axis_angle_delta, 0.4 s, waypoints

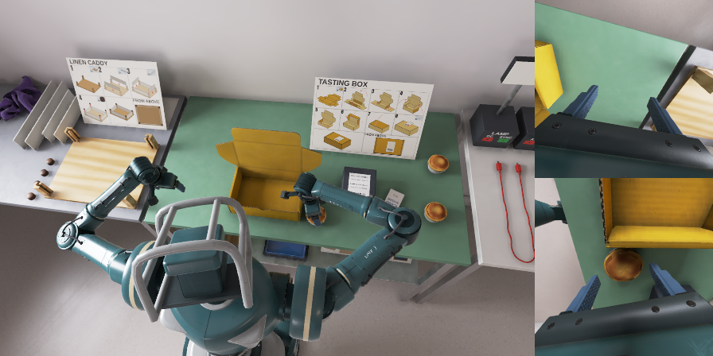R 407 -198 69, 5 -17 -98, 97 26 0, 87. L 393 331 146, 21 -1 -98, 0 100 -1, 87. Base. Camera -116 -224 1220, 48 17 -86, 18 -98 -9

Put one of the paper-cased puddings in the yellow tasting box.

right position: 0.0 -0.3 -3.4; rotation: 0.21 -0.97 0.13 0.1
left position: 0.0 0.0 0.0
base: 0.0 0.0 0.0
